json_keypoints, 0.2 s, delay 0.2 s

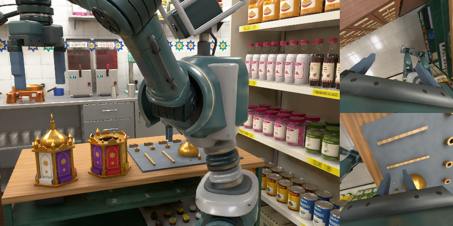R 306 -494 128, 0 0 -100, 57 -82 0, 34. L 305 359 484, 0 0 -100, 0 -100 0, 110. Base. Camera -164 897 538, 31 -93 -19, -95 -32 -1
{"right": {"points": [306.5, -494.0, 248.5, 290.5, -471.8, 128.6, 321.3, -515.9, 128.3]}, "left": {"points": [305.3, 359.3, 603.9, 305.4, 294.2, 484.0, 305.3, 424.2, 483.9]}, "base": [0.0, 0.0, 0.000]}

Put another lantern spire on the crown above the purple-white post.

{"right": {"points": [223.1, -527.6, 215.5, 206.8, -506.0, 95.6, 239.3, -548.8, 95.5]}, "left": {"points": [305.2, 359.3, 604.0, 305.3, 294.3, 484.0, 305.2, 424.3, 484.0]}, "base": [-0.1, -0.3, 0.000]}
